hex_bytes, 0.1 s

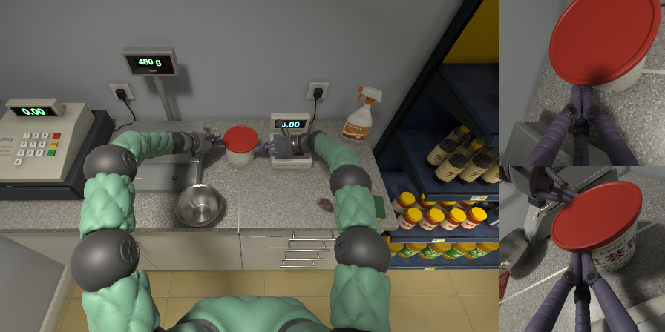R 32 817 677, -94 31 11, 8 -9 99, 2. L -118 813 713, 60 59 54, 58 14 -80, 2. Camera 1783, 0 81 59, 100 0 0

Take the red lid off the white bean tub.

800800800800800800FFF802808802800800800FFE
